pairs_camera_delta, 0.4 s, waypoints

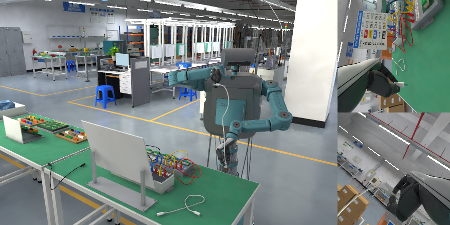R 238 -141 1388, -23 82 -52, -25 -56 -79, 0, tips 18 36 106, 18 58 107, 6 45 62. L 314 279 1477, 14 94 -32, 95 -4 30, 0, tips 12 -38 124, 16 -58 125, 7 -45 63. Base. Camera 832, 1 -96 -28

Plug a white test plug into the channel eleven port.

R: position x=-18 y=+18 z=+13 rotation rx=+16.7 ry=+6.9 rz=-20.0 grip=-1 thumb thumb_x=+0 thumb_y=+16 thumb_z=-11 index index_x=+4 index_y=-16 index_z=-10 middle middle_x=+0 middle_y=+0 middle_z=+0 | L: position x=+105 y=-78 z=-9 rotation rx=-0.7 ry=-4.2 rz=+6.9 thumb thumb_x=+6 thumb_y=-25 thumb_z=-11 index index_x=+5 index_y=+26 index_z=-12 middle middle_x=+0 middle_y=+0 middle_z=+0 | base forward=+0 left=+0 turn_left=+0.0
